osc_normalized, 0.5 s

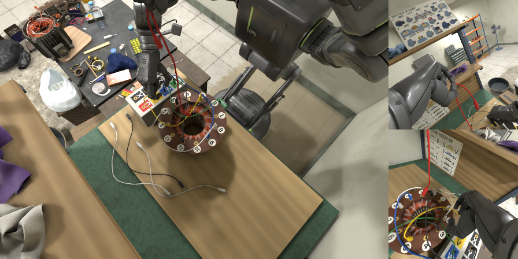R 532 -47 272, -12 32 -94, 94 35 0, 14, tips 17 26 106, 17 68 108, 6 43 74, -10 40 66, -22 39 60. L 551 27 621, 37 -36 -85, -86 22 -47, 0, tips 18 -40 107, 19 -52 108, 6 -45 63, -10 -43 56, -22 -41 51. Base. Camera 687 294 832, -23 -29 -93, -74 67 -2

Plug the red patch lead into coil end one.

[0.000, 0.000, 0.000, 0.000, 0.000, 0.000, 0.70, 0.000, 0.000, 0.000, 0.000, 0.000, 0.000, 0.000, 0.000, 0.000, 0.000, 0.000, 0.000, 0.000, 0.000, 0.000, -0.001, 0.002, -0.001, 0.000, 0.000, 0.000, 0.99, 0.000, 0.000, 0.000, 0.000, 0.000, 0.000, 0.000, 0.000, 0.000, 0.000, 0.000, 0.000, 0.000, 0.000, 0.000, 0.000, 0.000, 0.000]
